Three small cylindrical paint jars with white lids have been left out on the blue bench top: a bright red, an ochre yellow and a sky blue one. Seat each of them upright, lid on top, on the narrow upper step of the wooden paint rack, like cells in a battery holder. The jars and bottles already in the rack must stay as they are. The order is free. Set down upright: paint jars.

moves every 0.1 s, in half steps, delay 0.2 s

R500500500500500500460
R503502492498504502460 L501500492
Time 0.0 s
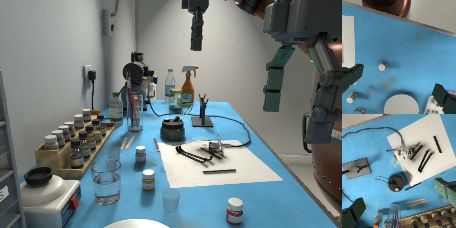C515 R522502455500600500496500400138e583450516 L546526334500600500497500400138e585474258

R504508480494512501460 L500500480
R509516457487526505460 L501498456
R511526429479540506460 L499498434
R518538401471554505460e503506508 L499500430
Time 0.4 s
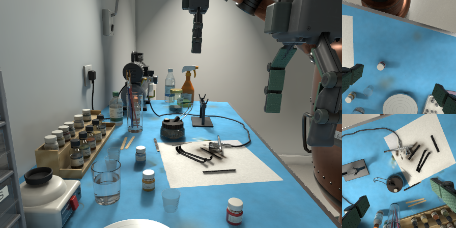C515 R522503453499600498492498400122e583451516 L546526332500600500496500400138e587474257

R520546381461564504460e503508508 L498500441
R522550370456572501460e501506506 L498500466
R522552368452574497460e496510504
R522550366450572493500e488508497 L500498496
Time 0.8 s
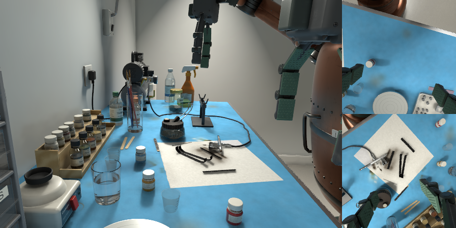C515 R526511431490597478453476415081e583452517 L546526320500600501496501400138e598475252

R524550366447570488500e483508490
R524550364445568484500e476504481
R524552366444566480500e467500468
R522550368444562476500e461492454
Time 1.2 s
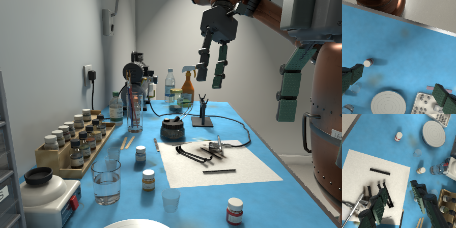C515 R529520410482589458423460450051e581453515 L546526319500600500497500400138e598475252

R522548372444558474500e459478433
R522544384448550474500e465458414
R520536402454538477500e479438397
R519530418462528478500
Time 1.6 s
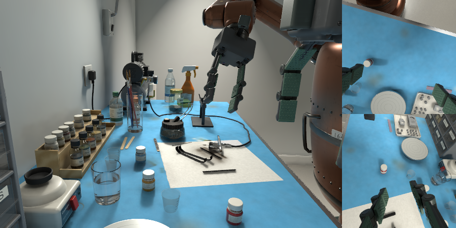C515 R533529386473574439407465498050e574451507 L546526319500600500497500400138e598475252

R518528427466524478500e519390321
R514538425466526478500e508418306
R507556416464528478500e467486332
R496578421468526481500e426558384
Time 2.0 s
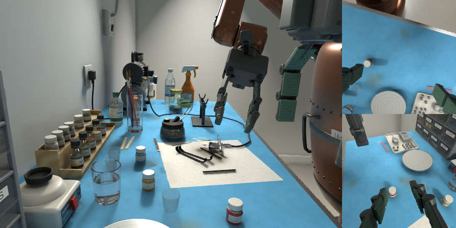C515 R537535370471562427404482522050e572437483 L545526320500600500496500400138e598475252

R491594437475518485500e407600428
R492586457485510492500e420600459
R497568472e439586484
R499542486e464554498
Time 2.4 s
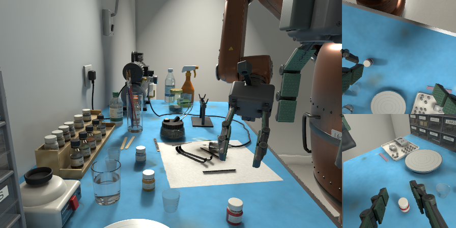C515 R536550356467552421408499538050e562441458 L545526319500600500496500400138e598475252

R501520494e482530502
Re494510503
hold
hold
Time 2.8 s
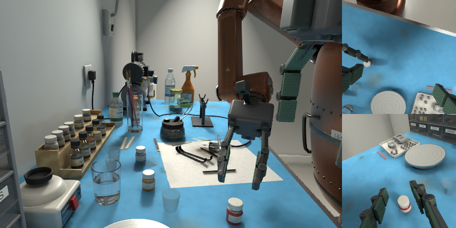C515 R536557353466550420408500539050e554453457 L546526319500600500497500400138e598475252

R500502500
R498510500
R498520498
R496534496
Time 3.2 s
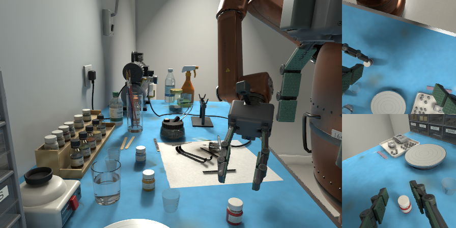C515 R536557353466550420408500539050e554453457 L546526319500600500497500400138e598475252

R497542494e477546492
R495540493e476548499
R497532494e479542506
R498518498
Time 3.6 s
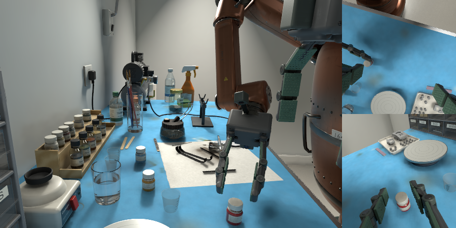C515 R535564352466550420408500539050e551458455 L546526319500600500497500400138e598475252

hold
hold
R502498500500502500466
hold
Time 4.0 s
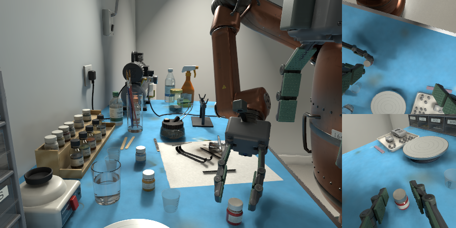C515 R535567351466550420408500539050e548464456 L546526319500600500496500400138e598475252

hold
hold
hold
hold
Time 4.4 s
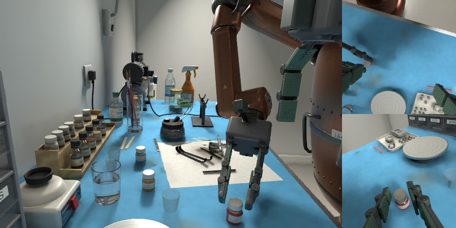C515 R535567351466550421408500540033e549463455 L546526319500600500497500400138e598475252

R500500500
hold
hold
hold
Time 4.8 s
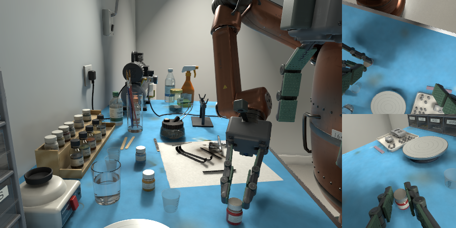C515 R535567351466550421408500540026e549463455 L546526319500600500497500400138e598475252

R500484500
R500464502
R498430504
R493404509500504500500
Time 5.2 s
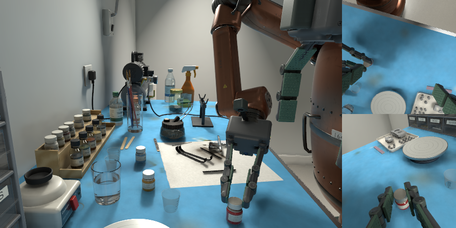C515 R535566351466550421408500540026e549463455 L545526319500600500497500400138e598475252

R477394526500514500500e554412538
R461402544500524500500e563408531
R445426561498532500500e558422520
R436452572498538500500e544448521
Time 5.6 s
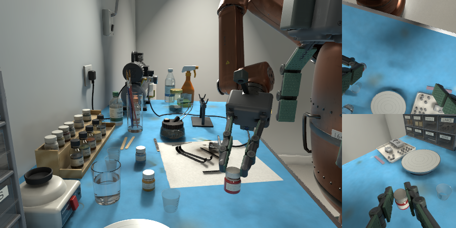C515 R532549354462550423410500544026e556451461 L546526319500600500497500400138e598475252

R430476577500542502500e521480530
R429490579500544502500e504504541
R429498581500544500500e493520548
R431500581500544500500e489528549
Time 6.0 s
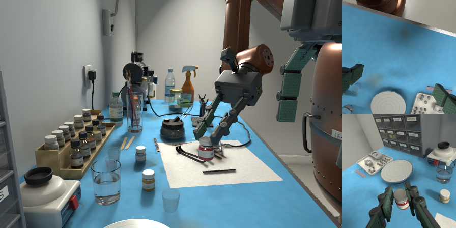C515 R520540367444550434423500564026e564440467 L546526319500600500497500400138e598475252

R429500581502542500500e489532551
R429500581502542502500e485540551
R429498581500542502500e485544551
R431498579500544502500e479554546
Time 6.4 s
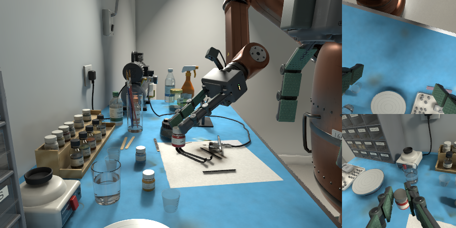C515 R507540382429550451444500583026e563444476 L546526319500600500497500400138e598475252

R431500579500544500500e482546536
R431500581500544500500
R431498579500542502500
R433496579500542502500e492512497
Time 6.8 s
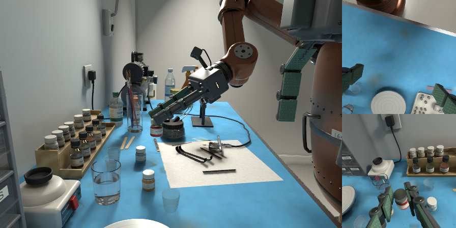C515 R494540397418551473469500595026e560453485 L546526319500600500497500400138e598475252

R431498579500544502500e488518499
R431500579500544500500e486520495
R431498579500542500500e488512483
R434496577500542500500
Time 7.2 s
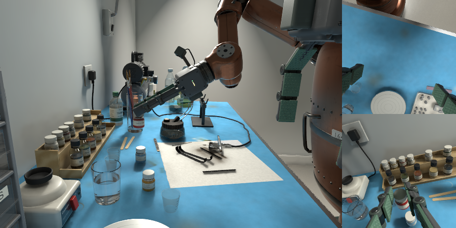C515 R479540414414550499499500600026e557457485 L546526319500600500496500400138e598475252

R433496579500542500500
R433498581500544500500
R433500581502542502500
R433498579502542502500
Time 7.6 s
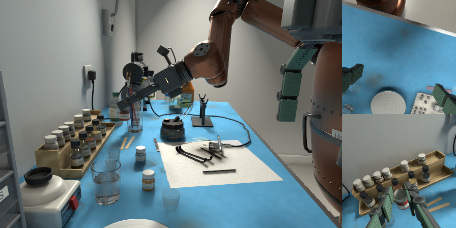C515 R468540427416551519523500597026e556458483 L546526319500600500497500400138e598475252

R433496579502542502500
R433496579500542500500
R433498579500542500500
R434498577500542502500e475538455
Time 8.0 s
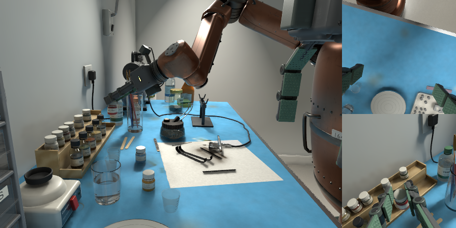C515 R455540442424550542548500587026e552461478 L546526319500600500497500400138e598475252

R434498577500542502500e471546449
R438496572500538502500e473552447 Le500498502
R452496557500530502500
R468496539502520502500
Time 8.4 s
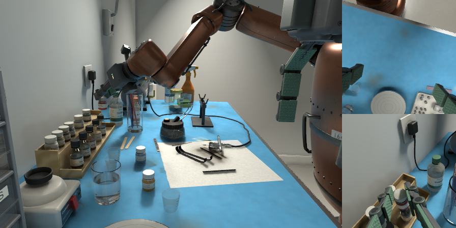C515 R443540457439551561571500571026e548469470 L546526319500600500497500400138e598475252

R482498520502510502500
hold
hold
hold
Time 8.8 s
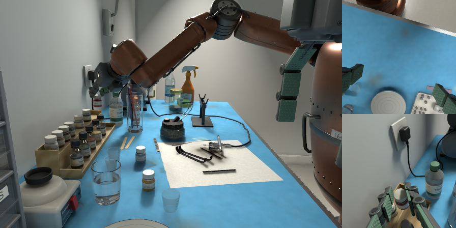C515 R437540464447550568579500562026e544476463 L545526319500600500497500400138e598474252

hold
hold
R500496500
hold
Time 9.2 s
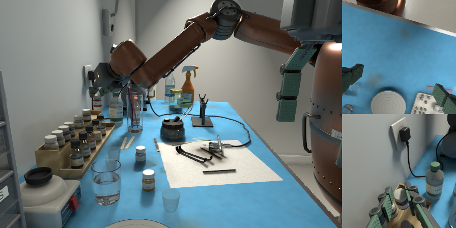C515 R437540464447550568579500562026e544476463 L546526319500600500497500400138e598474252

hold
hold
R494502515
R487506529
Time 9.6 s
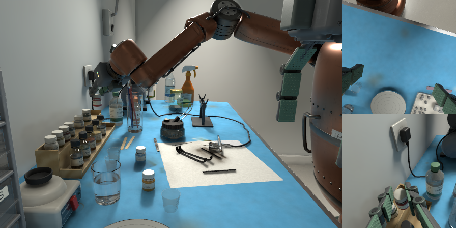C515 R437539464447550568579500562026e544476463 L546526319500600500497500400138e598474252

R474516541
R463526542
R461538530
R464542514
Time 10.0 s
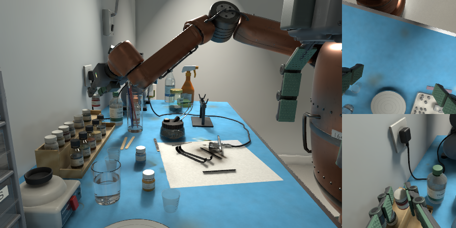C515 R434541469447550568579500561026e544478465 L546526319500600500497500400138e598474252

R478542502
R490538499
R498530498
R500522500500500500510e498526504
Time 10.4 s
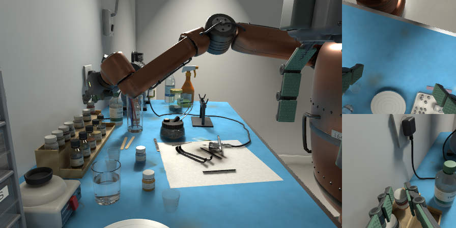C515 R428549472447550568579500562026e541488462 L545526319500600500497500400138e598475252

R500510500500500500507
hold
hold
hold
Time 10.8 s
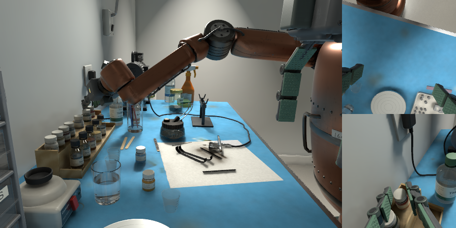C515 R428553472447550568579500561033e541493462 L546526319500600500497500400138e598474252

hold
R505486494
R512472485500500500517
R523456472500496500500
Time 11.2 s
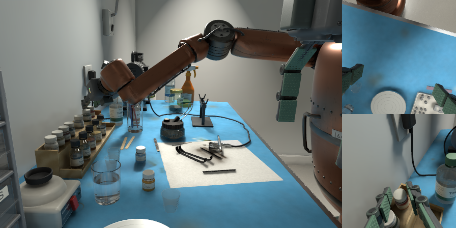C515 R428553472447550568579500562033e541493462 L546526319500600500497500400138e598474252

R533454457498492500500
R547466437498482498500
R559484418498472498500
R566494406498464498500e524432541
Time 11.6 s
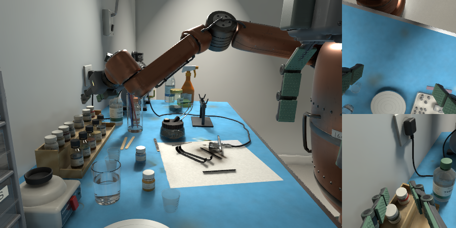C515 R433545464443550565575500566050e543483466 L546526319500600500497500400138e598474252

R569498403498462498500
R571500401498460496500
R571502399498460496500
R571500401498460496500
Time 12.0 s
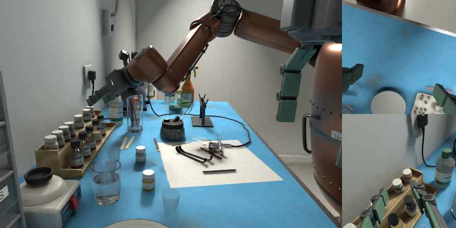C515 R444544448431551552560500580050e546474472 L546526319500600500497500400138e598475252

R569500401496462496500
R569500399498460496500e513472507
R569500399498460496500
R571502399498460496500
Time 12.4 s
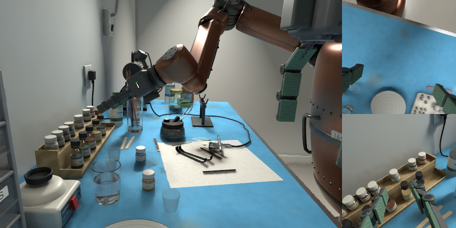C515 R457544430422553532538500593050e549468476 L546526319500600500497500400138e598475252

R571502399498460496500
R569502401498460496500
R569500401498460498500
R571498401500462498500e501490488
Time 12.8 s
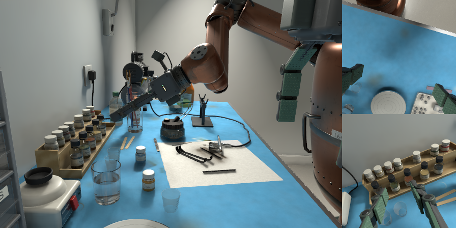C515 R470544411417555511513500599050e551464477 L546526319500600500497500400138e598475252

R571500401500460496500e502490484
R571506401500460496500e498496480
R568516405500462496500
R557536419498468498500
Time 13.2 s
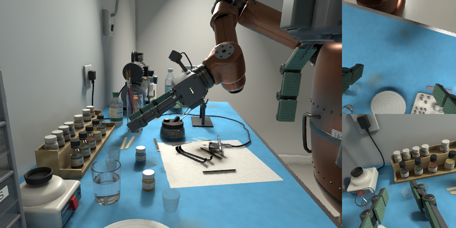C515 R483544392418556490488500599050e551462475 L546526319500600500497500400138e598474252

R542554440498476498500
R526562466500486498500
R509550487
R502528498500498500500
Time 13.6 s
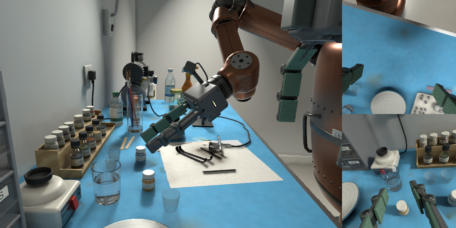C515 R493552378422557475469500595050e549466471 L546526319500600500497500400138e598474252

hold
hold
hold
R500510500
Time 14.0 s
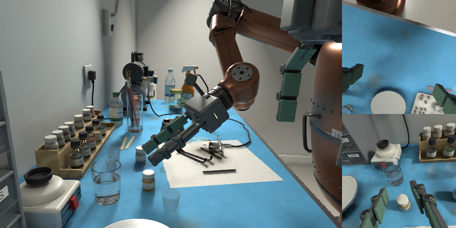C515 R494557378422558474468500595050e547471470 L546526319500600500497500400138e598474252

R498522498
R496536498
R494540497
R494538497
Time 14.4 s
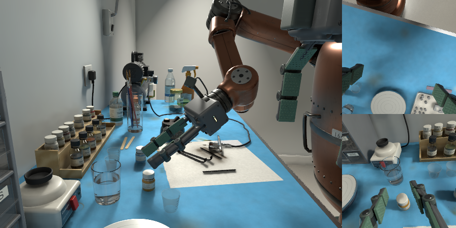C515 R493559377423558474468500595050e546473470 L546526319500600500497500400138e598474252

R494532497
R498520498
hold
hold
